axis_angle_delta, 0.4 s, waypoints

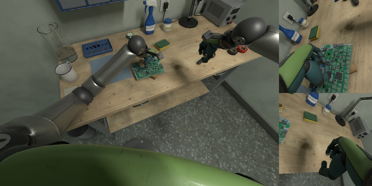R 581 -229 152, 1 0 -100, 99 14 1, 13, tips 17 27 107, 18 66 108, 6 44 74, -10 40 66, -22 39 59. L 586 28 55, 0 -1 -100, -93 38 0, 2, tips 19 -34 108, 19 -56 107, 7 -45 63, -10 -43 56, -22 -42 51. Camera 115 10 534, 49 8 -87, 16 -99 0

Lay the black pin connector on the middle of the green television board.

right position: 0.0 0.0 0.0; gripper: 1.3; thumb: 0.0 0.0 0.0; index: 0.1 0.0 0.0; middle: 0.0 0.0 0.0; ring: 0.0 0.0 0.0; little: 0.1 0.0 0.0
left position: 0.3 -0.4 -2.3; gripper: 0.0; thumb: 0.0 -1.1 -0.7; index: 0.1 0.9 -0.5; middle: 0.0 0.0 0.0; ring: 0.0 0.0 0.0; little: 0.0 0.0 0.0
